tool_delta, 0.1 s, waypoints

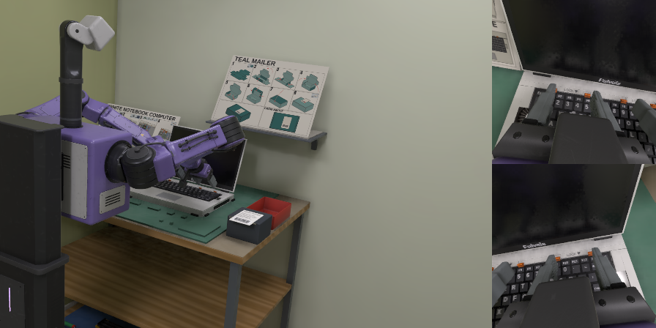R -101 593 1881, 32 68 66, 90 0 -43, 60. L -236 590 1947, 32 67 67, 90 0 -44, 60. Base. Camera 1486, 3 26 97, 100 -10 0

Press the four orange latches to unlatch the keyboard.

R498496527 L495497529500501500500 B500500500
